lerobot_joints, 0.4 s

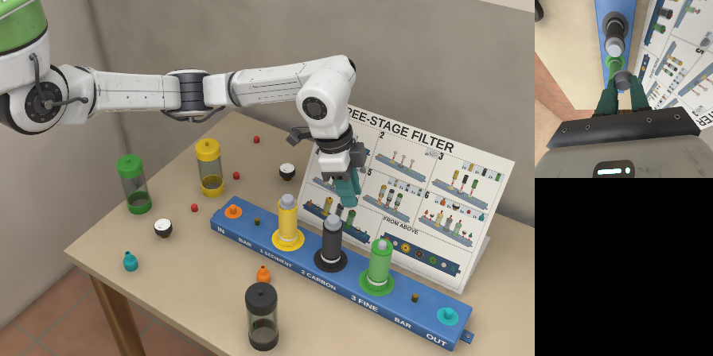R joints 8 59 68 96 -57 -95 -8, 619 -454 233, 4 -29 -96, 99 13 0, 25. Torso joints 503. Base. Camera -144 -689 1002, 65 35 -68, 45 -89 -3
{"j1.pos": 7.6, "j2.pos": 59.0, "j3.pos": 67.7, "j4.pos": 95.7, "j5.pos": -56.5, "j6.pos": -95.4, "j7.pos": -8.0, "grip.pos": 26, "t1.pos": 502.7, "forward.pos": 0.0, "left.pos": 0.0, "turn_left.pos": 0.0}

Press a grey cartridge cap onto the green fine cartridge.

{"j1.pos": 20.2, "j2.pos": 61.3, "j3.pos": 66.2, "j4.pos": 83.0, "j5.pos": -54.3, "j6.pos": -90.1, "j7.pos": -9.2, "grip.pos": 13, "t1.pos": 502.6, "forward.pos": 0.0, "left.pos": 0.0, "turn_left.pos": 0.0}
